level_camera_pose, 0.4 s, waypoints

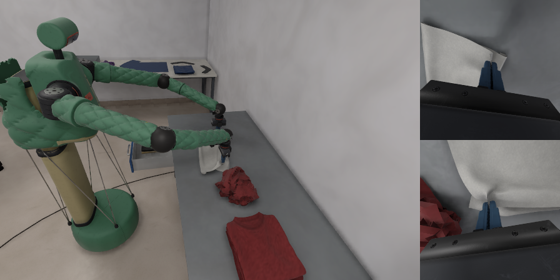R 141 953 1092, 0 100 1, -25 -1 97, 2. L 115 950 1435, 0 100 0, 98 1 22, 2. Base. Camera 1814, 3 58 81, 100 -5 0
R535738523500600501475499597002 L529737609500600500598501522002 B500500500

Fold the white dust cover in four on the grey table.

R540749524500600501479499598003 L535748610500600500598500522000
